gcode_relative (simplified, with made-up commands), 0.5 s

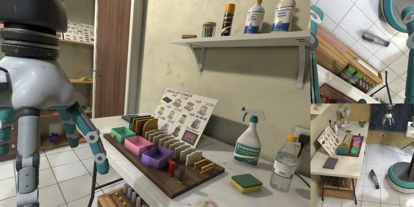R 462 -200 1000, 0 0 -100, 0 100 0, 158, tips 0 -90 147, 85 -28 147, 53 73 147, -53 73 147, -85 -28 147. Base. Camera 488 -476 1153, 48 85 -20, 88 -47 10

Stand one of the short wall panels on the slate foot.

G91 G1 X0.0 Y0.0 Z0.0 A0.0 B0.0 C0.0 S110.0
M100 (thumb) 0.0 37.3 7.2
M100 (index) -24.4 7.5 5.4
M100 (middle) -14.6 -20.5 5.4
M100 (ring) 14.6 -20.5 5.4
M100 (little) 5.7 1.9 -0.7
